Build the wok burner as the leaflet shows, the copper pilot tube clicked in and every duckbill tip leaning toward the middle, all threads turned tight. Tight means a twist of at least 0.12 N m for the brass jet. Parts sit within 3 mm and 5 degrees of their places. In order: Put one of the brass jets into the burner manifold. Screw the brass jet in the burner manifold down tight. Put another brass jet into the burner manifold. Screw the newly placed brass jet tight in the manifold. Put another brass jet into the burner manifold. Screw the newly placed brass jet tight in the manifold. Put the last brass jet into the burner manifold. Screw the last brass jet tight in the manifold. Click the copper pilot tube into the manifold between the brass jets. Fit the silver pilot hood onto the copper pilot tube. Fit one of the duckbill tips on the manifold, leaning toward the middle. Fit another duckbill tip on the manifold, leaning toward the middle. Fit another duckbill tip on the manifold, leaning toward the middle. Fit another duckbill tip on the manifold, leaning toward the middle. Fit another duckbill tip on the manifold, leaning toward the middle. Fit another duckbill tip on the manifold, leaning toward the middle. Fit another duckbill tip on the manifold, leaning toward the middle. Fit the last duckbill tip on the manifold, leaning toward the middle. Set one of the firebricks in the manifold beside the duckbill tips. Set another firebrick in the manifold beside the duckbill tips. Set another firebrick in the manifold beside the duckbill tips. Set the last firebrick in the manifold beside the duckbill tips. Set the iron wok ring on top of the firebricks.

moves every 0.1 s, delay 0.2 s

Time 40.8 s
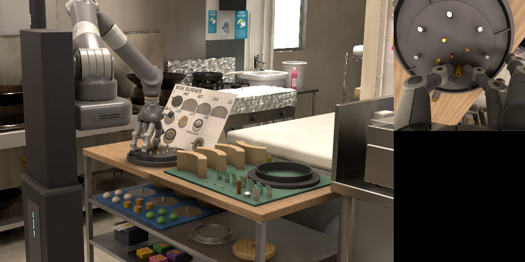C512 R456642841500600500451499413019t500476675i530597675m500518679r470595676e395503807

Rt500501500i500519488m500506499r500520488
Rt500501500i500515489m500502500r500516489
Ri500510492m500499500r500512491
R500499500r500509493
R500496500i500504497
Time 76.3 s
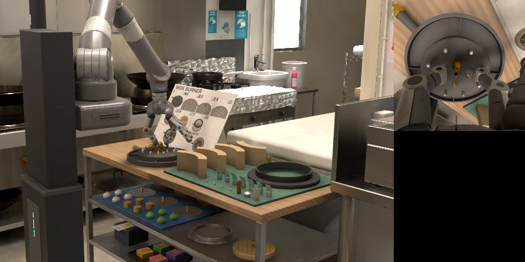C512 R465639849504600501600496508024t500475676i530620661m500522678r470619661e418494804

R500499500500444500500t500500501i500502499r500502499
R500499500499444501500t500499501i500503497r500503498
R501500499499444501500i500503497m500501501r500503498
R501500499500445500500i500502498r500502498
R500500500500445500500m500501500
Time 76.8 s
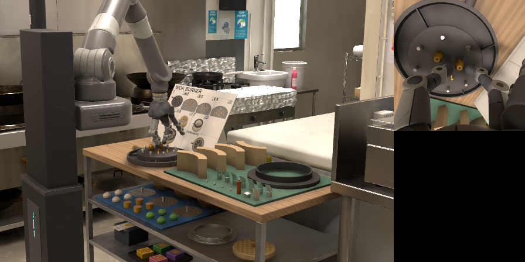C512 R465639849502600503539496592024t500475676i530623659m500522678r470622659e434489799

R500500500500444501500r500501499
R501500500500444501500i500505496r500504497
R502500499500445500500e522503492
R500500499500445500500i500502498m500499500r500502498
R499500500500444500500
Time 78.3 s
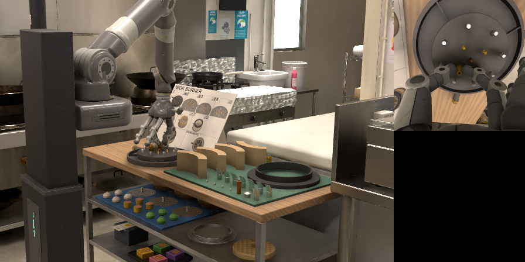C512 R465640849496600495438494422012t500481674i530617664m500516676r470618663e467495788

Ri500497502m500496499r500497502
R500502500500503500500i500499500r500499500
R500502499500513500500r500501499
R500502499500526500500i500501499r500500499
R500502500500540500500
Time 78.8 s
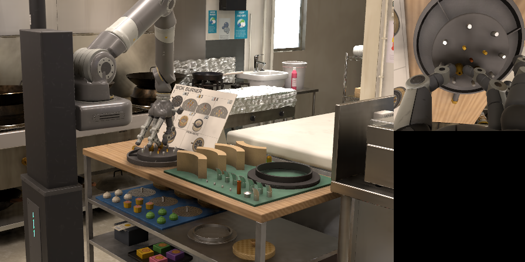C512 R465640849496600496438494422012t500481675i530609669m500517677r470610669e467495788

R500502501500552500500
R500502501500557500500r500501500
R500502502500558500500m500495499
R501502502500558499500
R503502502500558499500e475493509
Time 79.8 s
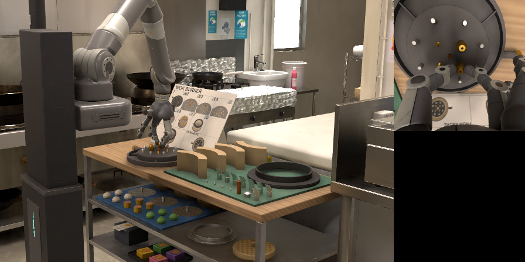C512 R464640849496600505442494582015t500482675i530610668m500520677r470611668e450489793

R502501498500558499500t500503499i500498502m500489496r500497502e464502512
R501500498500558500500t500504499i500496503m500488496r500496502
R500500499500558500500t500505499i500493504m500488496r500496502
R500501500500558499500t500506498m500488496r500495503
R499501501500557499500t500508498i500494503m500488496r500493504
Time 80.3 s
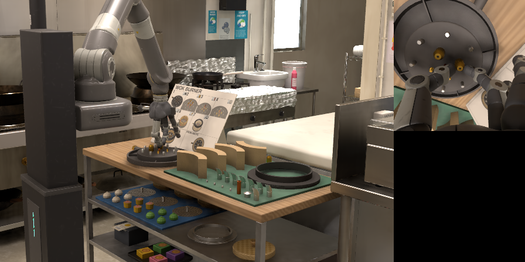C512 R465640849502600506545494589014t500481675i530608669m500518677r470608670e434489799

R499500503500557499500t500509497i500494503r500493504
R501501503500557500500i500494503r500494503e463519513
R502501504500557499500
R503501504500557499500i500496502m500491497r500496502
R504501504500557499500
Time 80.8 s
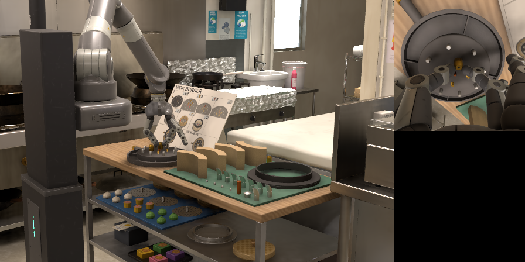C512 R464640848505600500600495501011t500480675i530599674m500514676r470599674e414496805

R505501504500557499500
R506501504500557498500
R508501503500557498500
R509501502500557498500
R510501500500558499500
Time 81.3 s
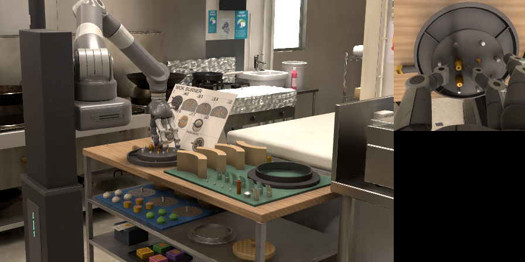C512 R463640849502600494548494413012t500479676i530595676m500514676r470596676e400507810

R509501498500557499500
R509501497499555499500t500507498m500493497r500499500
R507502497499545499500t500502499m500497499e490521505
R504503498500533499500t500499500m500500499r500501500
R501502499500518499500t500496500m500501500r500501500
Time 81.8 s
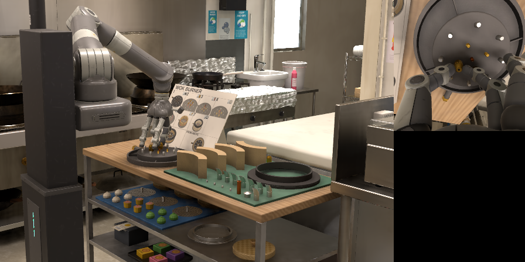C512 R464640850496600495446493416013t500480675i530595676m500516677r470595676e394518813

R501502500t500495500m500502500
R500501501
Rt500498500m500501500
R500500501501498500500
R500499501501488500500
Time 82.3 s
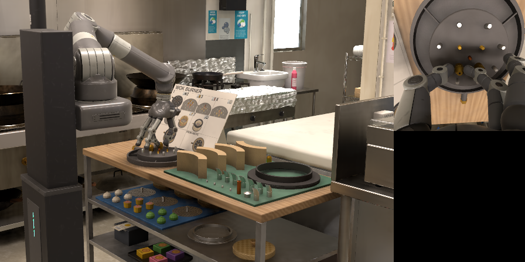C512 R465640849495600496423494436020t500476675i530595676m500519677r470596676e391522814

R501498500501476499500
R501497500502461499500
R500497499502449499500
R500498499501445499500i500510495m500501500r500509495
R500499499500444500500i500517491m500502501r500517490
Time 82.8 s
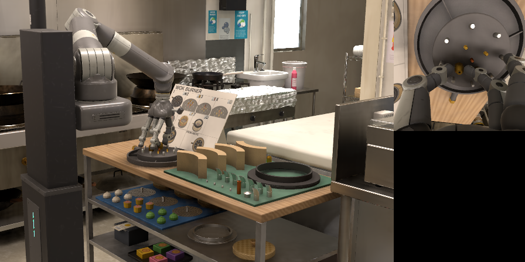C512 R465640849498600496451496413021t500476675i530595676m500519677r470596676e393517813

R500500500500444500500i500517490m500503501r500517490e516481494
R500500500500444500500t500499501i500516489r500516489
R499499499500444500500i500511492r500511492
R500499499500444500500
R500500499500444500500
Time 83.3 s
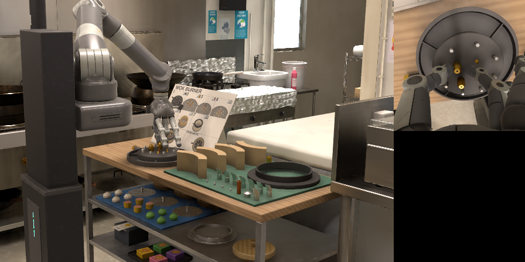C512 R465639849502600497554496416023t500475676i530614666m500522678r470614666e402506810

R500500499500444500500
R500500499500444500500
R501499500500445500500e527486492
R501499500500444501500i500501499r500500499
R500500499500444501500i500502498r500502498
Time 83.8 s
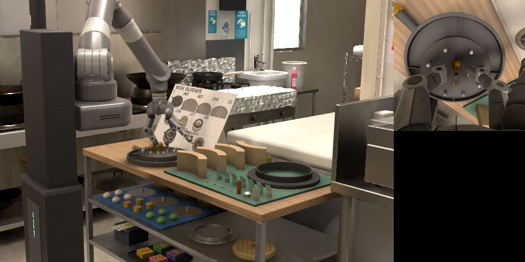C512 R465639849504600500600496508025t500474676i530621661m500522678r470621660e416495805

R500500499500445500500i500503497r500503497
R500500499500445500500
R500500500500444500500i500502498r500502498
R501500500500444501500e527497491
R501500500500444501500i500501499
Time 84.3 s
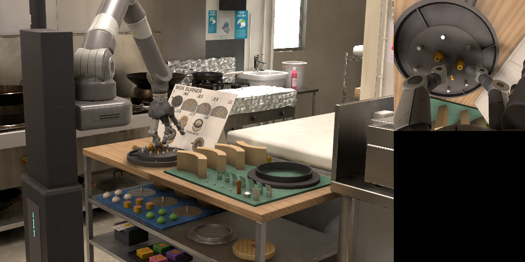C512 R465639849502600503540496592025t500474676i530623658m500522678r470623658e432489799

R501500500500444500500
R501500499500445500500
R501500499500445500500m500501501
R500500500500444500500
R500500500500444500500
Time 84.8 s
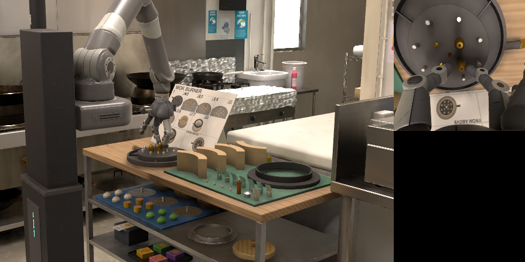C512 R465639849498600503437497578025t500474676i530624657m500523678r470624657e447489795

R500500500499445501500m500499500e519506494
R501500500499445501500t500505500m500494500
R500500500500444500500t500503499i500500501m500495498r500500501
R500500500501446500500t500506498i500497503m500491497r500497503
R500502500499457501500t500505498i500494505m500492497r500494505
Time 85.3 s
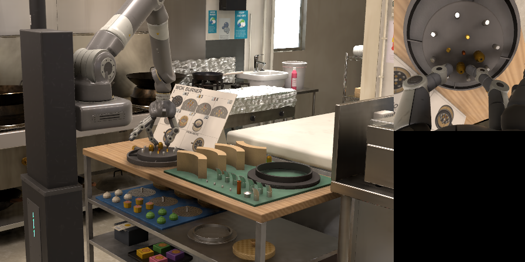C512 R465639849496600499402496482024t500475676i530624657m500523679r470624657e459491791

R501504501498471502500t500506498i500493506m500493498r500493506
R500503501499495502500t500503499i500492506m500496499r500492506
R500502500500520501500t500502500i500492506r500492506
R500502500500540500500i500493505r500493505
R500502501500552500500e484493506
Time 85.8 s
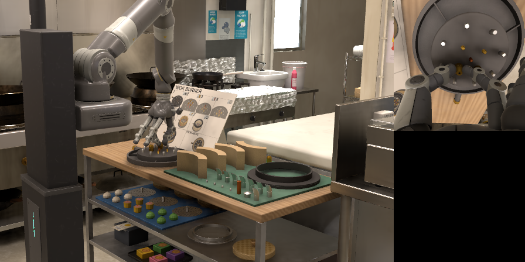C512 R465640849496600496433494426011t500481674i530618663m500516676r470618663e466495789

R500502501500557500500
R501501502500558499500m500495499
R502501502500558499500
R502502502500558499500m500495499
R503502502500558499500t500499500
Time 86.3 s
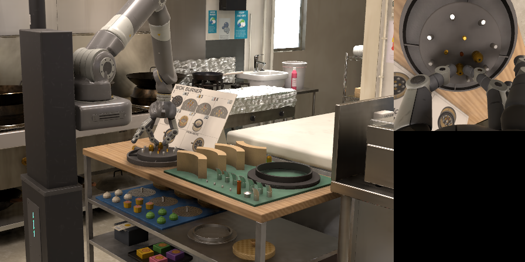C512 R464640848494600500401494509012t500482674i530611668m500518677r470611668e458491791

R504502501500558499500m500494498
R504502501500558499500m500492498e471497510
R504502499500559499500e468499511
R503501498500559499500t500501500m500492498e467501511
R502501498500558499500
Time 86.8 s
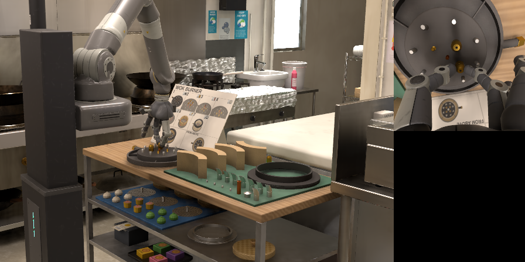C512 R464640850497600505461494592015t500481675i530611668m500519677r470611668e446489795

R501501499500558500500
R500501499500558500500m500494498
R500501500500557499500t500503499e460511514
R499501501500557499500m500496499
R499501502500558499500
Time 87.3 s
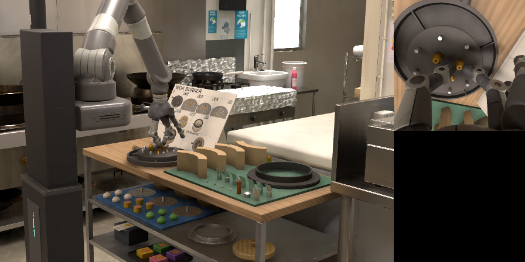C512 R465640849503600505564494577012t500480675i530611668m500516676r470611668e429490801

R501501503500558499500
R502501504500558499500
R502501504501558499500m500498500
R503501504501557499500m500499500e472525510
R505501503500557499500t500505499
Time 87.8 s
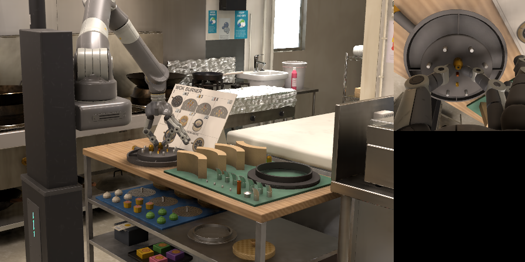C512 R464640848505600498598494480012t500479675i530611668m500514676r470611668e409499807

R505501503500558499500
R506501502500558499500
R506501500500558499500
R505501500500558499500
R503501499500558499500
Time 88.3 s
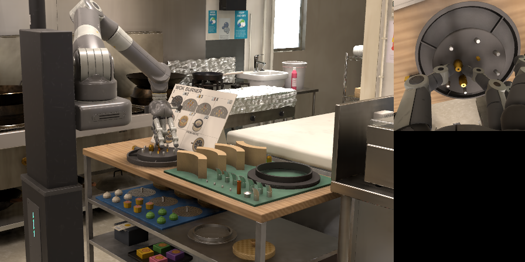C512 R464640849501600494529494405014t500478676i530611668m500515676r470611668e397511811

R502501499500556499500t500504499e487525505
R501501499500546500500t500501500m500499500
R500501500500533500500t500498500m500501500
R500501502500518500500t500496500m500502500
Rt500495500m500503500
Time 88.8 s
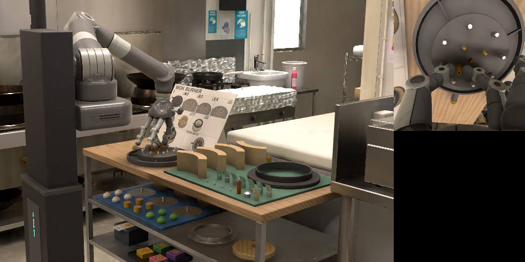C512 R465640849496600495434494425013t500480676i530611668m500516677r470611668e391522814

hold
Rt500498500
hold
hold
hold
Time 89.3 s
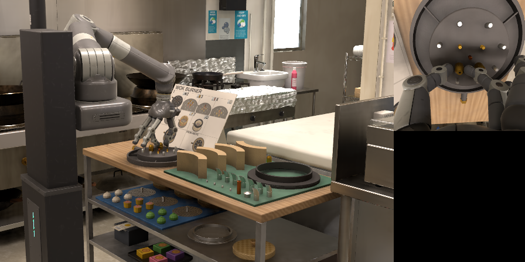C512 R465640849495600496424494436022t500475676i530611668m500520677r470611668e390524814

Rm500499499
Rm500498499
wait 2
R500498500501488499500
R500497500501474499500
R500497500501460499500
R500498500502450499500i500504497m500501500r500504497
R499499500501445500500i500509494m500503501r500509494e511479495
R499499499500444500500i500510492m500504501r500510492
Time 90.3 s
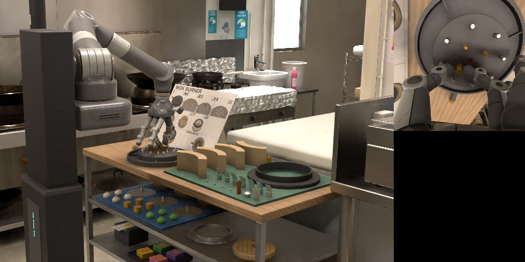C512 R465639849498600496452496413020t500475676i530611668m500518676r470611668e392519813

R500500499500444500500i500508493m500503501r500508493
R500499500500444500500i500505496m500502501r500505496
R500499499500444500500r500503497
R500500499500444500500r500503497
R500500500500444500500i500505496r500505496e522482493
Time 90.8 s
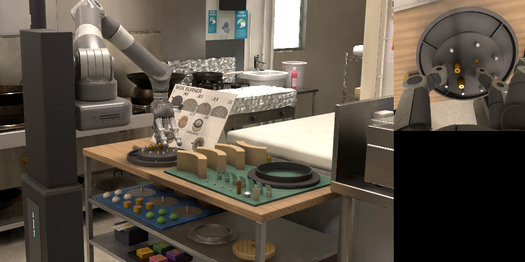C512 R465639849502600497554496416024t500475676i530619662m500522677r470619662e400507810

R500499500500444500500r500509492
R500500499500444500500i500502498r500508493
R501500499500444500500r500504496
R501499499500444500500r500501499
R500499499500444501500
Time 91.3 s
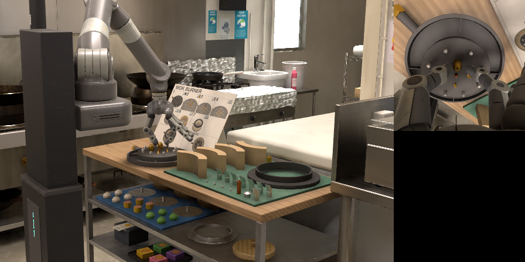C512 R465639849504600500600496508025t500475676i530625657m500523678r470624658e414496806

R500500499500445501500e529491491
R501500499500445500500
R500500500500444500500
R500499500500444500500
R501500499500444501500
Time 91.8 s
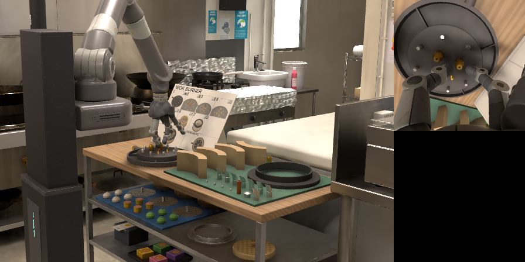C512 R465639849502600503540496592025t500475676i530625657m500523678r470625657e430490800

R501500499500445501500
R501500500500445500500
R500500500500444500500e521502494
R500500500500445500500
R501500501500445500500
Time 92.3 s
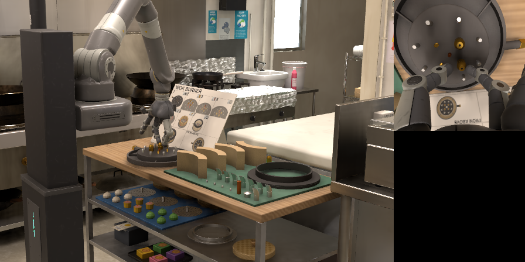C512 R465639849498600503437496578025t500475676i530625657m500523678r470625657e446489795

R501500500500444500500
R500500500500444500500t500504500m500496500
R500500500500444500500
R500500500500446500500t500505500m500495500e515506496
R500502500499457501500t500502499i500499501m500497499r500499501
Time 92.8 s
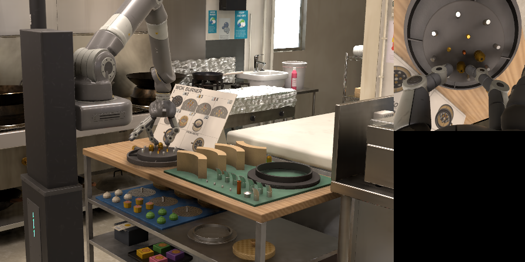C512 R465639849497600500402497481024t500475676i530625657m500522678r470625657e458491791

R500504500498471502500t500505499i500496504m500492498r500497503
R500503501498496502500t500508497i500493506m500488495r500493506
R500501501499520501500t500505498i500493506m500491497r500492507
R500501500500540500500t500502499i500493505m500494498r500493505
R500501501501552500500i500495504
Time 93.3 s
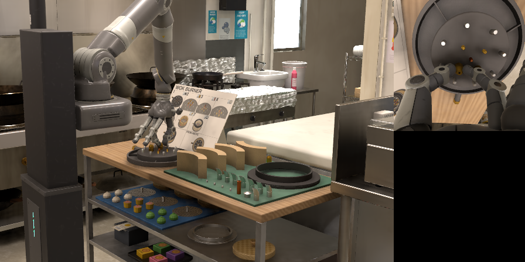C512 R465640849496600495433494426012t500481675i530621660m500517677r470622659e464494790

R501501501501557500500i500496503r500498501e482493505
R501501502500558499500i500496502r500495503
R501501502500558499500t500500501i500499501
R503501502500558499500i500498501m500492498
R504500502500558499500i500498501
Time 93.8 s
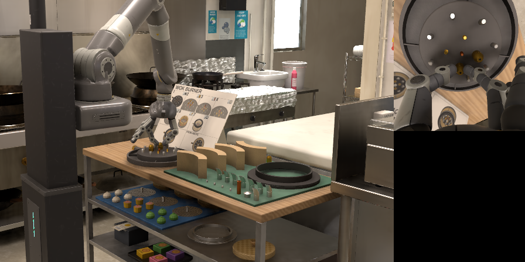C512 R464640849494600500401494509012t500483674i530613667m500518677r470614665e456491792

R504501501500558499500i500500499
R503501500500558499500i500499500
R503501499500558499500e469499510
R503501499500558500500t500501499
R502501499500558500500
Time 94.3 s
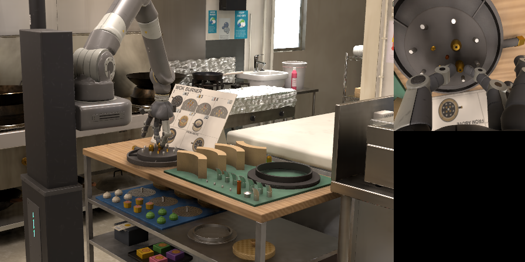C512 R464640850497600505461494592014t500481675i530611667m500518678r470610668e444489796

R501501499500558499500t500502499i500499501m500493498r500499501e462506512
R499501499500558499500m500495498
R498501500500557499500t500503499i500498501r500498501
R499501501500557500500i500498501m500496499r500498501
R500501502500557500500i500498501e462518513
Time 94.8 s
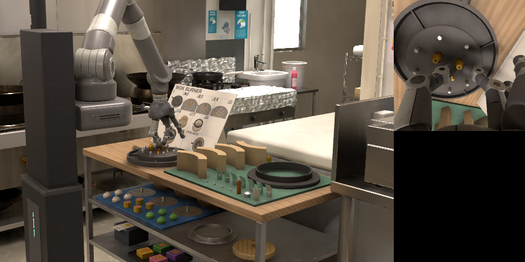C512 R465640849504600505563494577011t500481675i530610668m500515677r470610668e426491801

R501501503500558499500t500504499
R501501504500558499500t500504499
R502501504500557499500m500498499
R503501504500557499500
R504501503500558498500r500499501
